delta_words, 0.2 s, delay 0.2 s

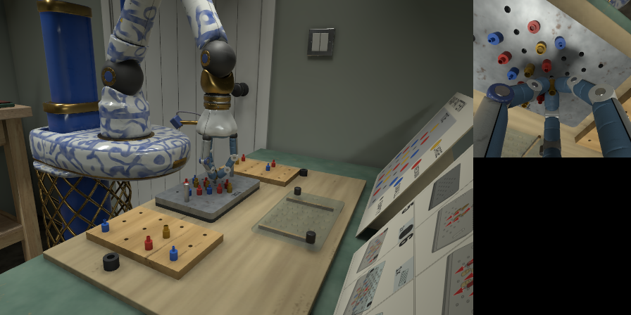R -41 235 673, -1 100 0, 49 0 87, 7, tips 0 -12 146, 11 6 146, -9 5 146. Base. Camera 301, 1 28 96, 100 -3 0

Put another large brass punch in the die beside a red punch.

R right 1 down 9 near 1 close 7t500509495i488493493m512493492 B500500500
